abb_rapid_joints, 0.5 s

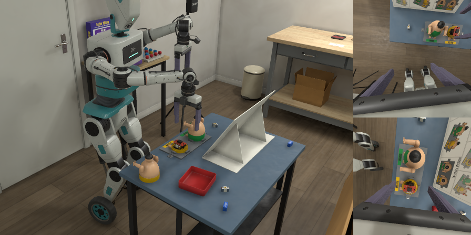R joints 92 32 -90 65 91 -92 -44, 586 -244 134, 0 0 -100, 97 -23 0, 112. L joints 113 16 -88 85 -69 99 -108, 439 32 286, 0 0 -100, 0 -100 0, 128. Torso joints 365. Base. Camera 1144 -1652 979, -35 81 -47, 91 41 2
T_ROB_R: MoveAbsJ [92.4,32.0,-90.0,64.7,91.2,-92.2,-43.8], vmax, fine, tool0;
T_ROB_R: g_MoveTo 111.7;
T_ROB_L: MoveAbsJ [112.8,15.7,-88.2,85.4,-68.5,99.4,-108.1], vmax, fine, tool0;
T_ROB_L: g_MoveTo 128.0;
Set_torso [365.4];
Set_base [0.0,0.0,0.0];

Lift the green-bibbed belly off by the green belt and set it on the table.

T_ROB_R: MoveAbsJ [90.1,17.5,-91.8,54.6,91.1,-88.6,-39.5], vmax, fine, tool0;
